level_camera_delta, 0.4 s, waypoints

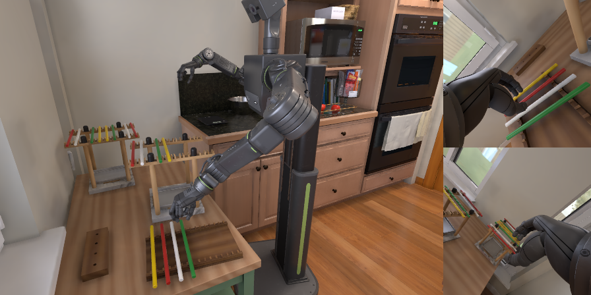R -203 122 1398, -30 92 -24, -73 -39 -57, 38, tips 12 13 105, 20 64 106, 5 65 106, -8 34 56, -18 33 50. L -135 486 673, -14 99 -5, 95 15 28, 21, tips 13 -23 104, 20 -56 105, 6 -56 105, -9 -34 56, -18 -33 50. Base. Camera 614, -1 35 94, 100 2 0

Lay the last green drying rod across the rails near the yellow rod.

R499500500500500500499t500500500i500500500m500500500r500500500l500500500 L506598493500500502499t500500500i500500500l500500500 B500500500
